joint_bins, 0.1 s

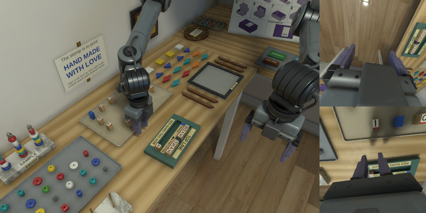R joints 3 9 -22 76 -34 -73 -42, 384 -141 68, 0 0 -100, -99 -12 0, 30. L joints -15 -9 12 115 -35 -100 20, 330 240 216, 0 0 -100, 0 -100 0, 94. Torso joints 772. Base. Camera 778 247 725, -56 -43 -71, -60 80 -1

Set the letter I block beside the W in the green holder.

122 124 139 132 142 125 146 81 128 128 128 128 128 128 128 255 128 128 128 128
